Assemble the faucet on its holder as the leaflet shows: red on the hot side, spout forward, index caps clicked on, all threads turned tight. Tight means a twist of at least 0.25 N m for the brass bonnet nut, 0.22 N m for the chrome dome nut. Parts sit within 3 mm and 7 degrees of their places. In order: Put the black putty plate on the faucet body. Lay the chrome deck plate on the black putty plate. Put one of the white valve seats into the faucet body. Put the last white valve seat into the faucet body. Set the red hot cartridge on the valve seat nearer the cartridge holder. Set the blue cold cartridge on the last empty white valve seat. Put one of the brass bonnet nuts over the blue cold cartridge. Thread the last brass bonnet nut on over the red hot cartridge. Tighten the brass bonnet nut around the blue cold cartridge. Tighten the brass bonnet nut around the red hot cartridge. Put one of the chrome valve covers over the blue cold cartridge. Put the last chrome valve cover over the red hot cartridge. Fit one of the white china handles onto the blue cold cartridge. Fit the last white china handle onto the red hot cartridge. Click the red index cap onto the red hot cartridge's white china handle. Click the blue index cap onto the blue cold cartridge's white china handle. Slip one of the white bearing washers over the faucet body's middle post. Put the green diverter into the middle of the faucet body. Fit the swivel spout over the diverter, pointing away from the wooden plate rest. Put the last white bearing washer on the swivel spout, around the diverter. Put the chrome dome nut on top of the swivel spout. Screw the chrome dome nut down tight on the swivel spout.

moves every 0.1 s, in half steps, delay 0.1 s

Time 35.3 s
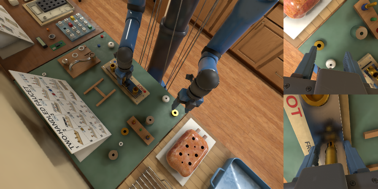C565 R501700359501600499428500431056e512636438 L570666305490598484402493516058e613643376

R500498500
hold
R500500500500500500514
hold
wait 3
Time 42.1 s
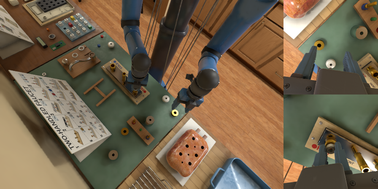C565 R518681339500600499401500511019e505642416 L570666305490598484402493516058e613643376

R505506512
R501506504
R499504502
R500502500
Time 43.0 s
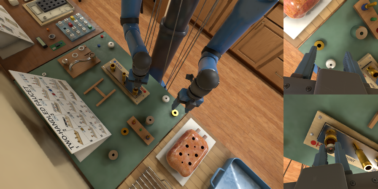C565 R519684341500600500401500511019e504642418 L570666305490598484402493516058e613643376

R500526500
R500522500
R500514500
R500506500
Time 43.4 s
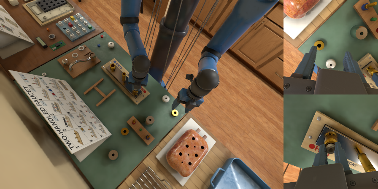C565 R519690341500600500401500511019e504642419 L570666305490598484402493516058e613643376

R500502500
hold
hold
R499498502499500502517
hold
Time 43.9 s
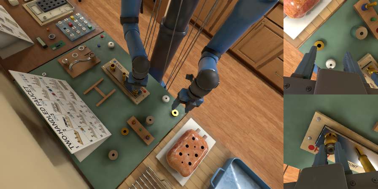C565 R519690341500600500401500511019e504642419 L570666305490598484402493516058e613643376

R500500500500500500500
hold
hold
hold
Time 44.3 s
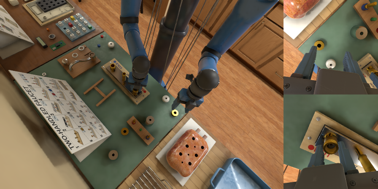C565 R519690341499600500401499511036e504642419 L570666305490598484402493516058e613643376

hold
hold
R500488500
R496476501
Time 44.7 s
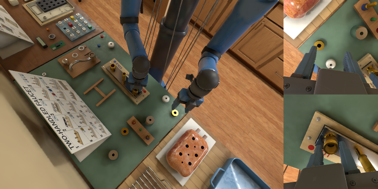C565 R519690341499600500401499511036e504642419 L570666305490598484402493516058e613643376

R478476504500504500500
R455482510500508500500
R425490516500510500500
R401496519500512500500
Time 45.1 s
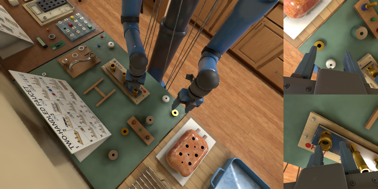C565 R511685342500600499401500515036e507641422 L570666305490598484402493516058e613643376

R388504522500514500500
R383506523500516500500
R383506523502516501500
R382506520501516502500
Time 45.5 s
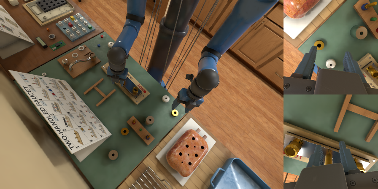C565 R487686347501600499403501526036e515641420 L570666305490598484402493516058e613643376

R380504520501516502500
R379502522501516502500
R381502524501516502500
R381504524501516502500
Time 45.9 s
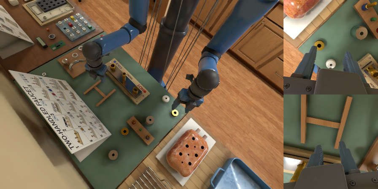C565 R461687352501600500407501537036e513643408 L570666305490598484402492516058e613643376

R381504524501516502500
R381506524502516501500
R379506522502516501500
R380506520501516502500
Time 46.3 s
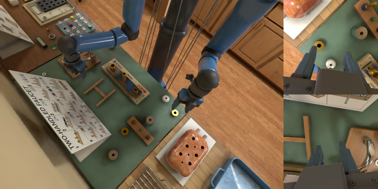C565 R435688357502600500412501548036e499643397 L570666305490598484402492516058e613643376

R380506518501518502500
R379506515499520502500
R380508513499522502500
R382510512501522502500
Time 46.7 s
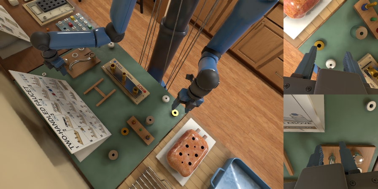C565 R409690361501600500420501560036e479638391 L570666305490598484402492516058e613643376

R393514509501520502500
R411520506499518502500
R443522502499512502500
R471520500
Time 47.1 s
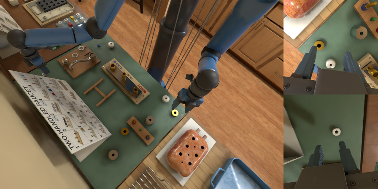C565 R388694363501600500429501571036e462630388 L570666305490598484402493516058e613643376

R490512497499502502500
hold
hold
hold
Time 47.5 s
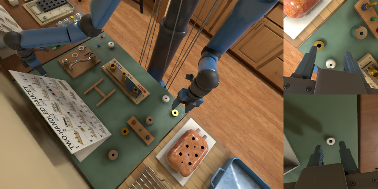C565 R386696363501600500431501572036e461630387 L570666305490598484402493516058e613643376

R496520499
R497538497
R499538498
R500532500501500502500
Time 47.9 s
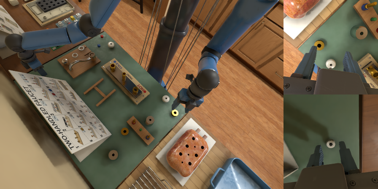C565 R385701362501600500431501572036e460629387 L570666305490598484402493516058e613643376

R500518500
hold
hold
R500500500500500500474
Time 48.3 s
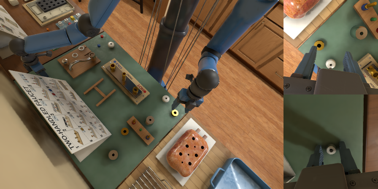C565 R385705362500600500431499572036e460629386 L570666305490598484402493516058e613643376

hold
hold
hold
hold
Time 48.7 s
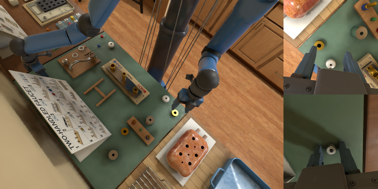C565 R385705362500600500431499572033e460628386 L570666305490598484402493516058e613643376

hold
hold
hold
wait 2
R502486501 L512496495
